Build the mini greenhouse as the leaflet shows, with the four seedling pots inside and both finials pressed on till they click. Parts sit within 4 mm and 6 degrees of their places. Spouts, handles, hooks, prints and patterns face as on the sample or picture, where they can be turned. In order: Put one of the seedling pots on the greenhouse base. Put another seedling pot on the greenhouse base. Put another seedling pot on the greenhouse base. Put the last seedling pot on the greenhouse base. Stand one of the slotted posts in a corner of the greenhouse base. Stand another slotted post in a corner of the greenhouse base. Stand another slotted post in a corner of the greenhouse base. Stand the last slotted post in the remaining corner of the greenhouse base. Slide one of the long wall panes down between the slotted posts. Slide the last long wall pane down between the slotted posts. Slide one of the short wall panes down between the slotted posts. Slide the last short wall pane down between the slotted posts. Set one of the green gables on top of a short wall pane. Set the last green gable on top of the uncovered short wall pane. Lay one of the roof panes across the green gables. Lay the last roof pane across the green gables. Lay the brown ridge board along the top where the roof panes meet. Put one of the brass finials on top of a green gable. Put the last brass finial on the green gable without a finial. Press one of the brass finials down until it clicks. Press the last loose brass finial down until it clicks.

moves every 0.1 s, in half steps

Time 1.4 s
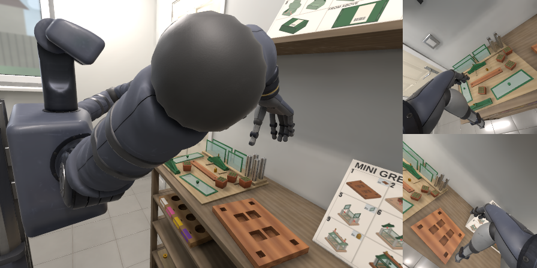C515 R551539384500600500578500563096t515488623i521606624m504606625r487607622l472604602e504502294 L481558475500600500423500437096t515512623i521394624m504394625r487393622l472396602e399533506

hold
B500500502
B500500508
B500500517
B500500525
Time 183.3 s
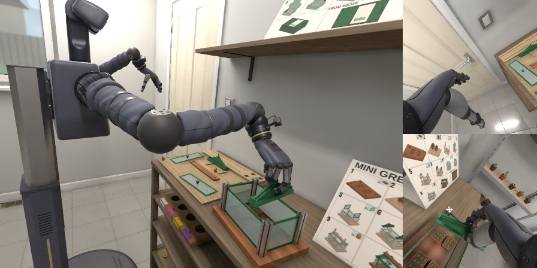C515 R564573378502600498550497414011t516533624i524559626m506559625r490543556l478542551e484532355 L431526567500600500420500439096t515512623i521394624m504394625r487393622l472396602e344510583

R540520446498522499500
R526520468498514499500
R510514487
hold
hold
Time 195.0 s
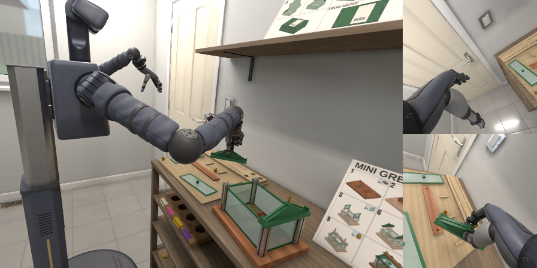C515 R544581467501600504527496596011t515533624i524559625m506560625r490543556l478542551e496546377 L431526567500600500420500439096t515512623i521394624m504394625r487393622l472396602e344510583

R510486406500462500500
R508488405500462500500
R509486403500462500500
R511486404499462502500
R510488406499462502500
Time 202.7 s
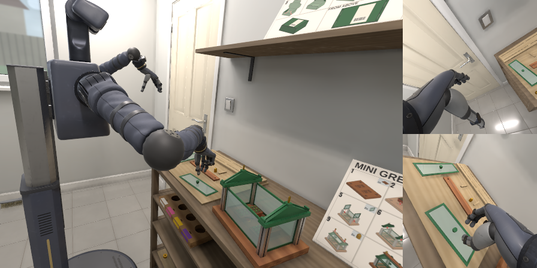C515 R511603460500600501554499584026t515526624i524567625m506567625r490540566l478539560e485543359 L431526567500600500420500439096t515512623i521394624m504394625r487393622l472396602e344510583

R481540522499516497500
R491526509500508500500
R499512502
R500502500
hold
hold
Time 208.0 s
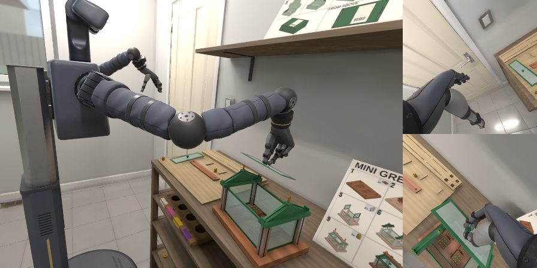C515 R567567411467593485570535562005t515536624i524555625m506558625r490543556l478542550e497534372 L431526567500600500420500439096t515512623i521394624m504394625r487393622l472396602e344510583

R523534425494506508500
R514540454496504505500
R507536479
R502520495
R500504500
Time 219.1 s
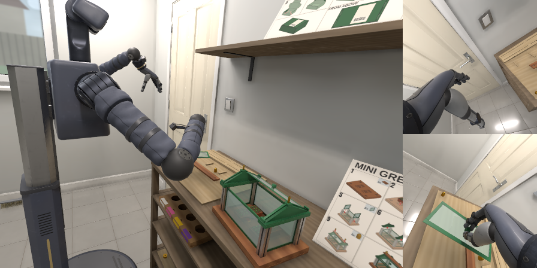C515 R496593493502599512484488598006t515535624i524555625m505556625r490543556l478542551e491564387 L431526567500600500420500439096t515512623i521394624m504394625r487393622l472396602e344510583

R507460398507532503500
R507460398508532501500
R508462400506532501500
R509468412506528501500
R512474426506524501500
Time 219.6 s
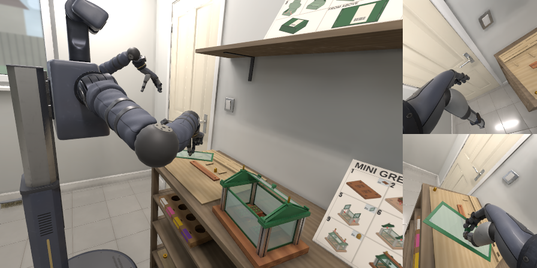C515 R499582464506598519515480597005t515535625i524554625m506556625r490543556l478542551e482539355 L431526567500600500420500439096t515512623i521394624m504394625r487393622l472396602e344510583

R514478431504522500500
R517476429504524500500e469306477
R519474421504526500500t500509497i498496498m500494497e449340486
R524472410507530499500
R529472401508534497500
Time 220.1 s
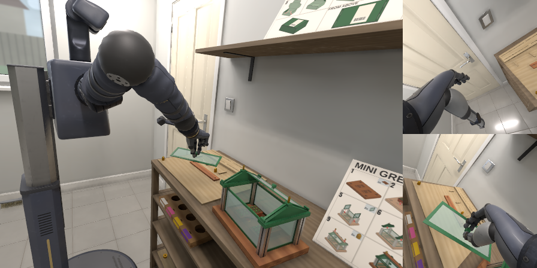C515 R505575442512597523539474589006t515534625i524554625m506556625r490543556l478542551e470497346 L431526567500600500420500439096t515512623i521394624m504394625r487393622l472396602e343510583

R537476398508536497500t501511496i499495498
R543482401507536499500t501513496i499494498m500493497
R548486403507534499500t501511496i499495498m500494497
R555488408506534496500t500510497
R561492414504536495500
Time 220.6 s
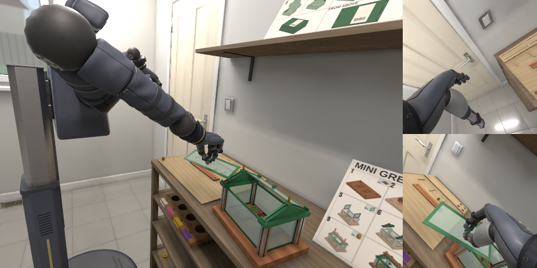C515 R519570416523594524565467569006t515534624i524554625m506556625r490543556l478542551e447492337 L431526567500600500420500439096t515512623i521394624m504394625r487393622l472396602e344510583

R567496416504534495500
R571500420505534494500i499496499
R576506425505532494500
R579510433504530495500
R579514442502528495500
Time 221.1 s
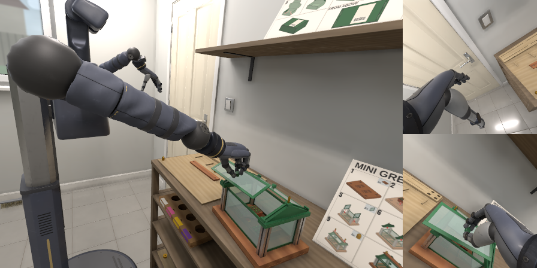C515 R540572395534592520580461544006t515534624i524554625m506556625r490543556l478542551e443503333 L431526567500600500420500439096t515512623i521394624m504394625r487393622l472396602e343510583

R565518455501524494500t501512497i498495498m500493497
R542522471500516496500t501514496i498494498
R522518486501508498500m500492496
Rt501510497i499496498m500494497
hold
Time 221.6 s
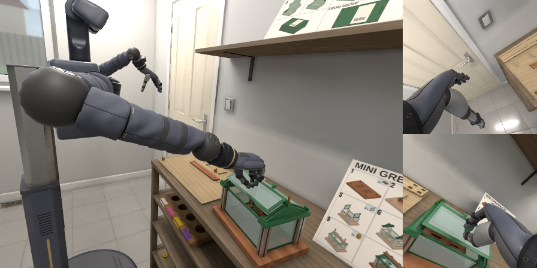C515 R548576389538591517584458536006t515534625i523554625m507556625r490543556l478542551e446514332 L431526567500600500420500439096t515512623i521394624m504394625r487393622l472396602e343510583

hold
hold
R498504499497500501500
R497506501497502501500
R497508503497502501500
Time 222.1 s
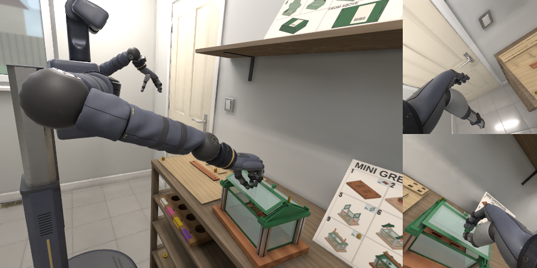C515 R548577389538591516584459536006t515534625i523555625m507556625r490543556l478542551e446515332 L431526567500600500420500439096t515512623i521394624m504394625r487393622l472396602e344510583

R497506501497502501500
R497504501
R497500501499500502500
hold
R500500500
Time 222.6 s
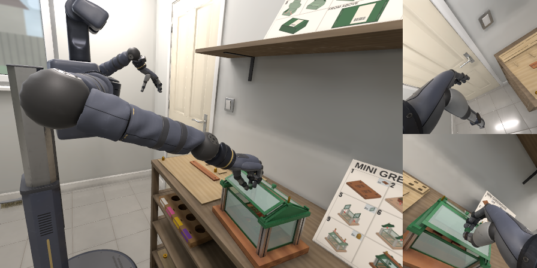C515 R547578389537592514585461536006t515534625i523554625m507556625r490543556l478542551e446515332 L431526567500600500420500439096t515512623i521394624m504394625r487393622l472396602e344510583

hold
R500504500
R500510500
R500512500
R500512500
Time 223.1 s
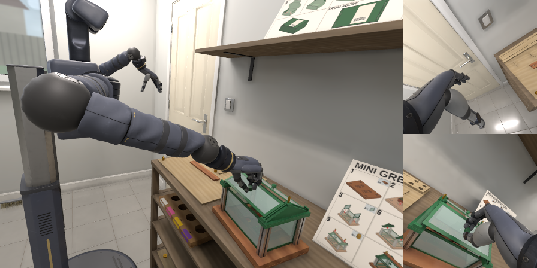C515 R547579389537592514585461536006t515534625i523554625m507556625r490543556l478542551e447517332 L431526567500600500420500439096t515512623i521394624m504394625r487393622l472396602e344510583

R498512499
R498510499
hold
Rt501512497m499493497
R501504498t501513496i499495499
Rt501515495i499494498m499492496
Rt501514495
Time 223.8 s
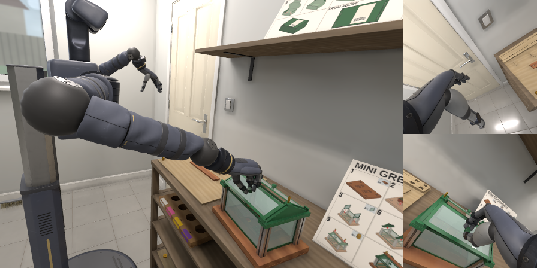C515 R547581389537592515585460536006t515534625i524555625m506556625r490543556l478542551e446518332 L431526567500600500420500439096t515512623i521394624m504394625r487393622l472396602e344510583

R500500500m499491496
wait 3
Rt501509498i499496499m500495498
Rt500502500i500499500m500499500
Rt500499500i500501500m500501500
Rt500498500i500503500m500502500
Rt500497500i500504500m500504500
Rt500495500i500507500m500506500r500500501l500500501
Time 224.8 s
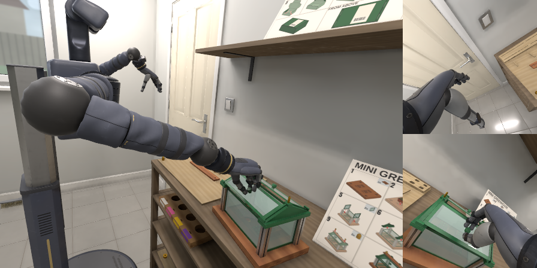C515 R547581389537592514585461536012t515531625i524557625m506559625r490543556l478542551e446518332 L431526567500600500420500439096t515512623i521394624m504394625r487393622l472396602e344510583

Rt500488499i500516500m500515500r500500503l501498503
Rt500484499i500520500m500518500r500499503l501497504
R500500500t500488499r500498507l500499503
Rt500493500l500499502
Rm501502500r500500504l500500502
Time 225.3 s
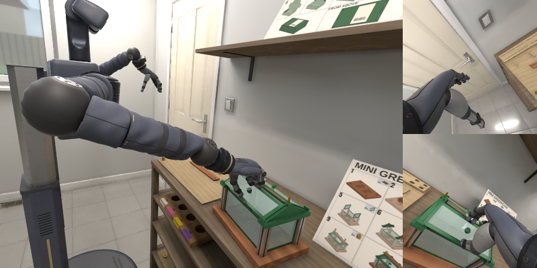C515 R547581389537592514585461536047t515516624i524578625m506578625r490540563l478540555e447518332 L431526567500600500420500439096t515512623i521394624m504394625r487393622l472396602e344510583

Rr500500502
R498496499r500500502l501500502
R493484497
R482472501l500500502
R470468517499498502500l500500502
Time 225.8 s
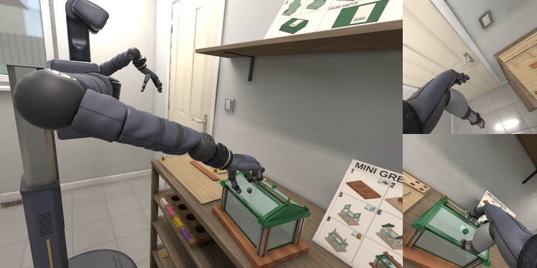C515 R545578389537592514585461536048t515515624i524578625m507578625r490541566l479540557e444515332 L431526567500600500420500439096t515512623i521394624m504394625r487393622l472396602e344510583

R460470539498498505500
R453480564497498507500
R451490583496496509500
R456498592495496511500
R460506594495496511500
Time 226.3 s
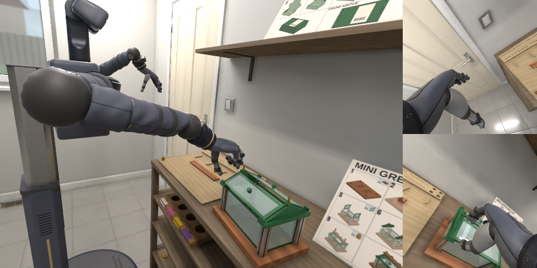C515 R531574410529595512587469539048t515515624i524578625m507578625r490540566l478540559e447514332 L431526567500600500420500439096t515512623i521394624m504394625r487393622l472396602e344510583

R465512596497496512500
R469516598497496512500
R475522598495494511500
R478526597496494509500
R482530597496496509500
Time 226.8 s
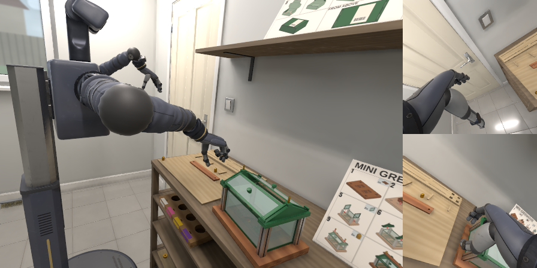C515 R523579436519598509587479544048t515515624i524578625m507578625r490540566l478540559e470519342 L431526567500600500420500439096t515512623i521394624m504394625r487393622l472396602e344510583

R484532598495496511500
R487534597495496511500
R487536595496496509500e585518594
R490538594496496509500
R494538596494496508500
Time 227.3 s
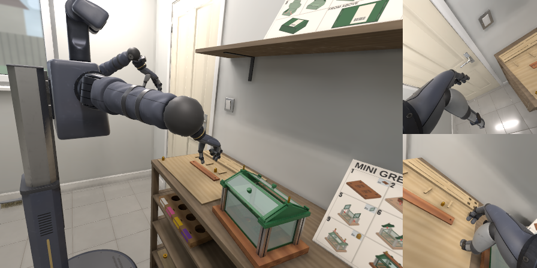C515 R520590463509600505587490548048t515515624i524578625m507578625r490540566l478540559e495524366 L431526567500600500420500439096t515512623i521394624m504394625r487393622l472396602e344510583

R494542596496496509500
R495542594496496509500
R495542592496496509500
R495542592497496507500e526520602
R496542586497496507500
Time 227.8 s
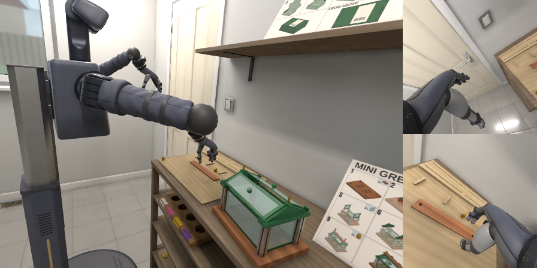C515 R518602489500600500586500552048t515515624i524578625m507578625r490540566l478540559e506531395 L431526567500600500420500439096t515512623i521394624m504394625r487393622l472396602e344509583

R497540573495498506500
R497536551498498504500
R498528528
R500514509500500500500
R500504500
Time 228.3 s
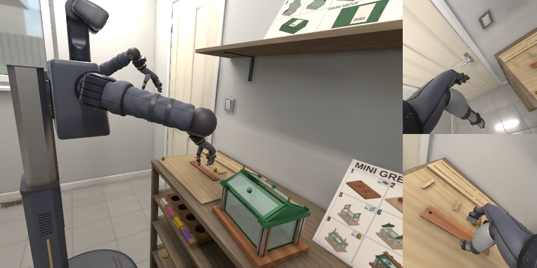C515 R518609498497600498585503553048t515515624i524578625m507578625r490540566l478540559e507536409 L431526567500600500420500439096t515512623i521394624m504394625r487393622l472396602e343509583

hold
hold
R497516501503500497500
R497532501504500495500
R498538499502500496500
R498534499502500496500e497514507
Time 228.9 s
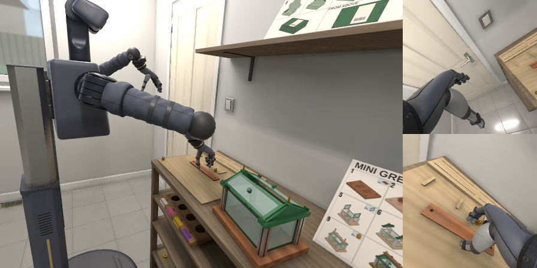C515 R517615498500600500585501552048t515515624i524578625m507578625r490540566l478540559e506540409 L431526567500600500420500439096t515512623i521394624m504394625r487393622l472396602e343509583

R497522501
hold
hold
hold
Rt500504500i500496500m500496500
Rt500505500i500495500m500495500
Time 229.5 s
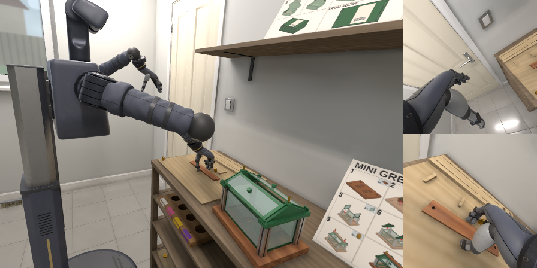C515 R517617499501600500585499553047t515515624i524578625m507577625r490540566l478540559e506541410 L431526567500600500420500439096t515512623i521394624m504394625r487393622l472396602e343509583

Rt500505500
Rt500505500i500496500m500495500
Rt500504500i500496500m500495500
Rt500504500i500496500m500495500
Rt500504500i500496500m500495500
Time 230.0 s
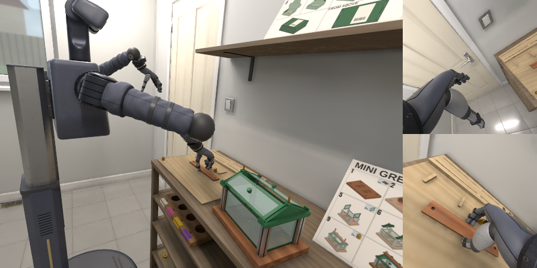C515 R517617499501600500585499553034t515521624i524570625m507570625r490540566l478540559e506541410 L431526567500600500420500439096t515512623i521394624m504394625r487393622l472396602e343509583

Rt500499500i500496500m500501500
Rt500502500i499500500m500499500
Rt500508499i499498500m500497499r500500499
Rt501514497i499496499m499494498r500500497l501500498
Rt501516496i499494498m499493497
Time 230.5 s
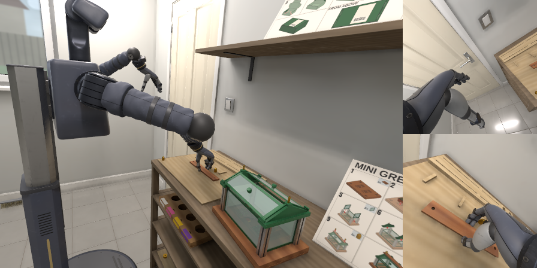C515 R517617499501600500585499553032t515522624i523569625m506569625r490540564l479540558e506541410 L431526567500600500420500439096t515512623i521394624m504394625r487393622l472396602e343509583

Rr500500497l501501497
Rt501515497i500492498m500491497r500500497
Rl501500498
Rm500492498r500500497l500500498
hold
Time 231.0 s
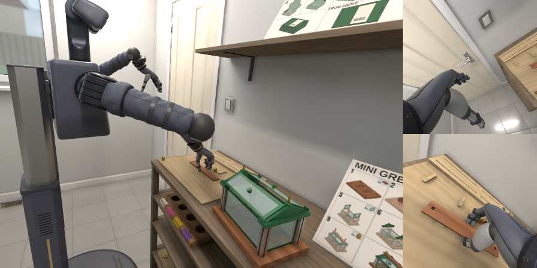C515 R517617499501600500585499553031t515522624i524569625m506569625r490540560l479540555e506541410 L431526567500600500420500439096t515512623i521394624m504394625r487393622l472396602e343509583

R501496498i499493499r500501497l500500498
R504482495
R509464489r500501497l500501498
R519446473
R531434457500502500500
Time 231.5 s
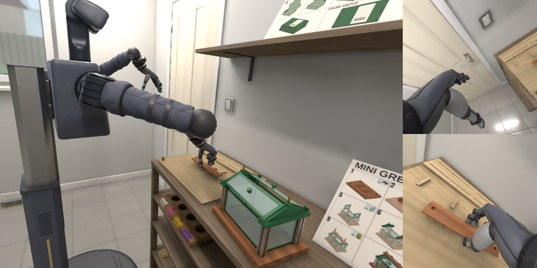C515 R520608494501600500585499552031t515522624i524569625m506569625r490541557l478541552e507537405 L431526567500600500420500439096t515512623i521394624m504394625r487393622l472396602e343509583

R541428444r500501499l500501499
R545426439499502502500e496450432
R544430437499504502500e491452437
R543432434500504500500
R544434432
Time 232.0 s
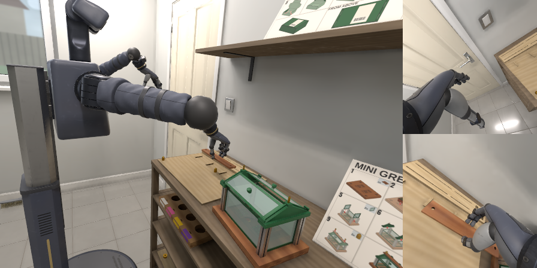C515 R533589477501600500587499550031t515522624i524569625m506569625r490542556l478542551e505525387 L431526567500600500420500439096t515512623i521394624m504394625r487393622l472396602e344510583

R544436428500502500500
R541440424500504500500
R540444422
R541448420500504500500
R538452416
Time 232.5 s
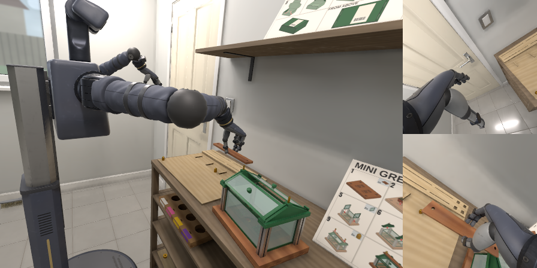C515 R543575458501600501588499547031t515522624i524569625m506569625r490542556l478542551e497520368 L431526567500600500420500439096t515512623i521394624m504394625r487393622l472396602e344510583

R536456411500504500500
R535462408
R532468405500504500500
R529476403499504502500
R528482401499504502500
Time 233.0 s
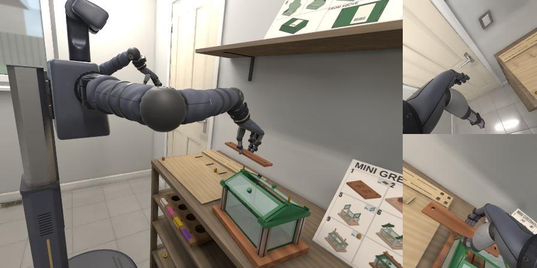C515 R553564429500600501590500544031t515522624i524569625m506569625r490542556l478542551e485519354 L431526567500600500420500439096t515512623i521394624m504394625r487393622l472396602e344510583

R524488399500504500500
R520496397500504500500
R518502398500504500500
R513508403500504500500
R511514413500504500500e465510475 Le502500501
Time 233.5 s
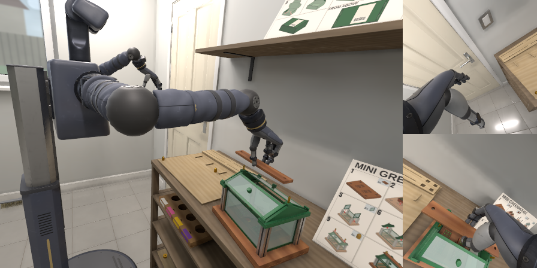C515 R558565402500600501591500541031t515522624i524569625m506569625r490542556l478542551e473519344 L431526567500600500420500439096t515512623i521394624m504394625r487393622l472396602e344510583

R507520435
R506522463
R501516483
hold
R499500502
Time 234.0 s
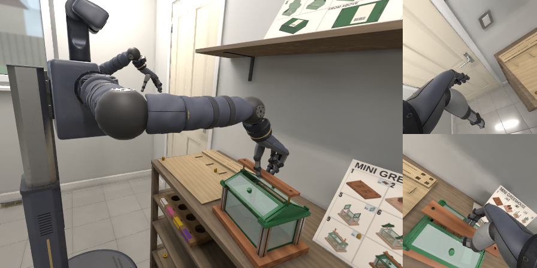C515 R559568394500600501592500540031t515522624i524569625m506569625r490542556l478542551e469521341 L431526567500600500420500439096t515512623i521394624m504394625r487393622l472396602e344510583

hold
hold
R500504500
R500508500
R500510500
R499512502
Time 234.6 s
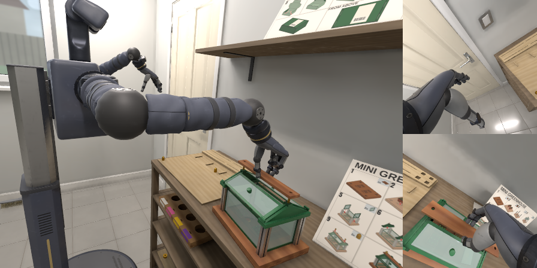C515 R559570394500600501592500540031t515522624i524569625m506569625r490542556l478542551e469521342 L431526567500600500420500439096t515512623i521394624m504394625r487393622l472396602e344510583

R499512502
R500510500
R500508500
R500510500
R500510500
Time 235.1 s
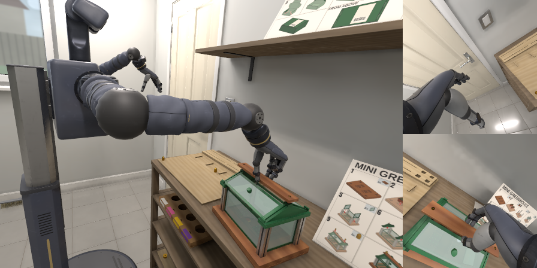C515 R559573395500600501592500540031t515522624i524569625m506569625r490542556l478542551e469521342 L431526567500600500420500439096t515512623i521394624m504394625r487393622l472396602e344510583

R500510500
R500510500
R500510500
R500510500
hold
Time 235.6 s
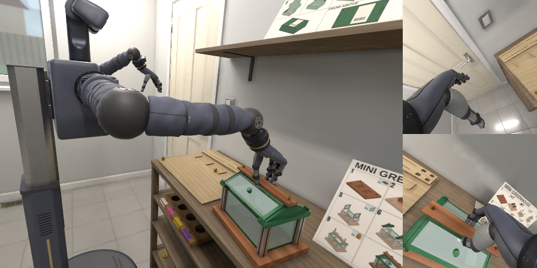C515 R559576395500600501592500540031t515522624i524568625m506568625r490542556l478542551e470520342 L431526567500600500420500439096t515512623i521394624m504394625r487393622l472396602e344510583

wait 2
Rt500511498i499494499m500494499r500501500
Rt500504500i500498500m500498500
Rt500499500i500501500m500501500r500499500
Rt500498500i500502500m500502500r500499500
Rt500497500i500504500m500504500
Rt500496500i500504500m500504500
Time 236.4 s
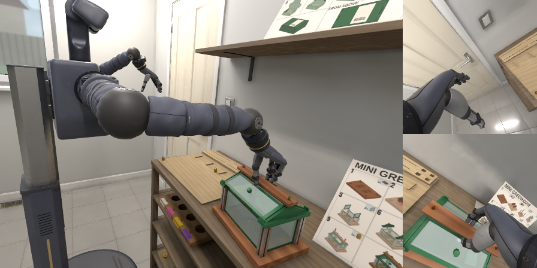C515 R559576395500600501592500540035t515520625i524570626m506570626r490542556l478542551e470521342 L431526567500600500420500439096t515512623i521394624m504394625r487393622l472396602e344510583

Rt500495500i500507500m500507500r500500503l501498502
Rt500497500i500505500r500499504l500499503
Rr500499507l501498505
Rr500499506l500499503
R500498500l501498503
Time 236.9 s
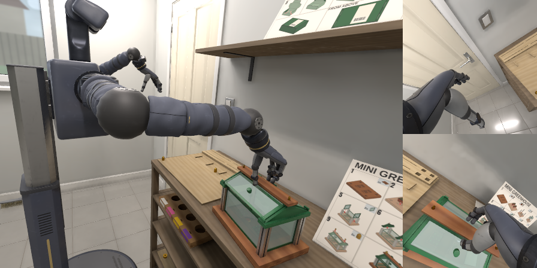C515 R559576395500600501592500540047t515516625i524577626m507578626r490541563l479540556e470520342 L431526567500600500420500439096t515512623i521394624m504394625r487393622l472396602e344510583

R499484502t500501500l501499503
R495470506r500500502
R484466526500498500500l500500502
R471472550500496500500
R460480574500492500500
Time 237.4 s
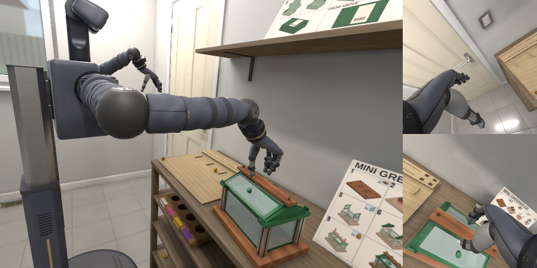C515 R557570398500600501591500541046t515516625i524577626m507578626r490540566l479539559e469520342 L431526567500600500420500439096t515512623i521394624m504394625r487393622l472396602e344510583

R452488590500490500500
R453496597500492500500
R455502598500492500500
R459510600500490500500
R463516602499490502500
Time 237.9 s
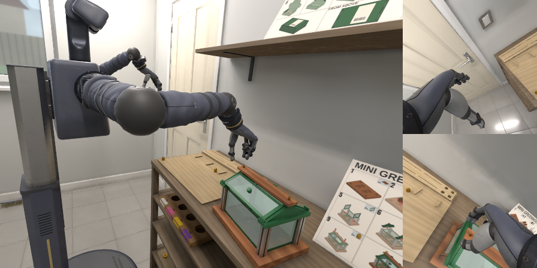C515 R543569427501600501587499549046t515516625i524577626m507578626r490540566l479539559e477519347 L431526567500600500420500439096t515512623i521394624m504394625r487393622l472396602e344510583

R467522601499490502500
R472530601500490500500
R476536601500490500500e558498561 Le500502500
R479540598500492500500
R485542596501492498500
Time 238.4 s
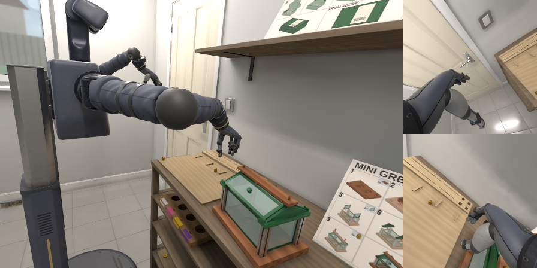C515 R536577454500600500582500557046t515516625i524577626m507578626r490540566l479539559e493520363 L431526567500600500420500439096t515512623i521394624m504394625r487393622l472396602e344510583

R486550595500492500500
R491554593500492500500
R494556592500492500500
R496560591500492500500
R500562588501492498500e526526587
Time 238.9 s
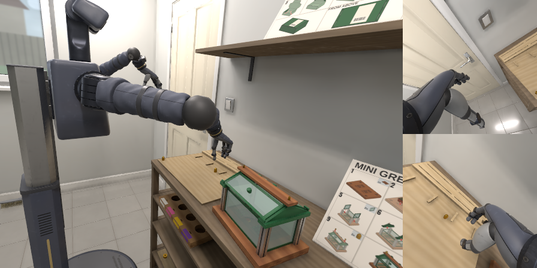C515 R533593480499600499578501563046t515516625i524577626m507578626r490540566l479539559e505526386 L431526567500600500420500439096t515512623i521394624m504394625r487393622l472396602e344510583

R500562581501492498500e519526583
R503562572501494498500e512530576
R502552549
R501540527502498501500
R501520512
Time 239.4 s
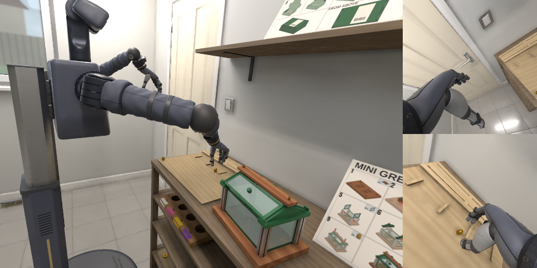C515 R534607496500600499575500567046t515516625i524577626m507578626r490540566l479539559e508533404 L431526567500600500420500439096t515512623i521394624m504394625r487393622l472396602e344510583

hold
hold
hold
Rt500505500i500495500m500495500
Ri500494500m500494500
Rt500505500i500494500m500494500
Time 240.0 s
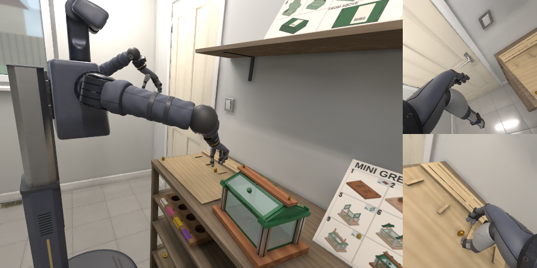C515 R534608497500600500574500567039t515520625i524574626m507574626r490540566l479539559e508533405 L431526567500600500420500439096t515512623i521394624m504394625r487393622l472396602e344510583

Rt500505500i500495500m500494500
Rt500502499i500498499m500498499
Rt501507499i499496499m500496499r500500499
R500504500t500502500i500498500m500498500r499500500
R498518499t501506499i500496500m500496499r500500499l500501499
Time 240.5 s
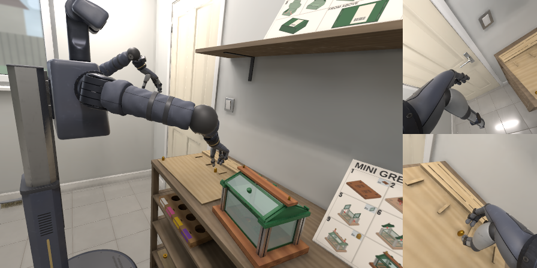C515 R534608497500600500574500567028t515525624i524568625m506569625r490540566l479539559e508534405 L431526567500600500420500439096t515512623i521394624m504394625r487393622l472396602e344510583

R496534498499498497500t500498500i500501500m500501500r500500501l500500501
R496538498t500499500i500501500m500501500
R500532500500500500500
R500520500
hold
